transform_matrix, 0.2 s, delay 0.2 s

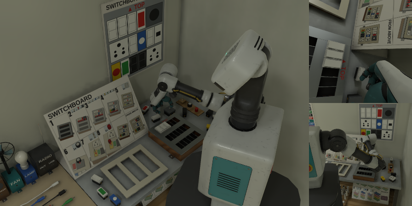R 401 -477 85, -25 -41 -88, 74 51 -45, 35, tips 15 12 124, 15 81 125, 6 44 74, -10 40 66, -21 39 60. Base. Camera -37 599 1051, 33 -71 -63, -91 -42 0
matrix: -0.627 0.736 -0.255 0.401 0.760 0.507 -0.406 -0.477 -0.170 -0.448 -0.878 0.085; gripper: 0.035; thumb: 0.015 0.012 0.124; index: 0.015 0.081 0.125; middle: 0.006 0.044 0.074; ring: -0.010 0.040 0.066; little: -0.021 0.039 0.060
base: 0.000 0.000 0.000

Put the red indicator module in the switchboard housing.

matrix: -0.935 0.330 0.130 0.471 0.294 0.926 -0.236 -0.498 -0.199 -0.182 -0.963 0.085; thumb: 0.015 0.012 0.125; index: 0.015 0.082 0.125
base: 0.000 0.000 0.001
